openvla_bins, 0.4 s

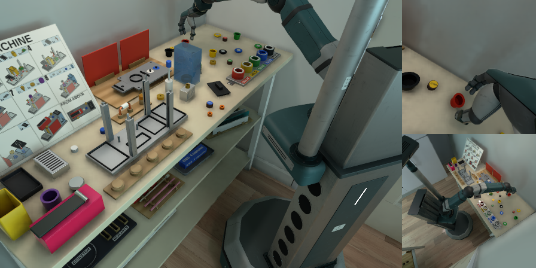R -62 -456 1362, -6 75 66, -62 -55 56, 51, tips 15 14 124, 24 80 126, 6 80 125. Base. Camera 1471, 7 -74 -66

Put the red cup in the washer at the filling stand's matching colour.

124 129 131 128 128 127 137 128 128 128 128 128 128 128 128 128 128 128 128
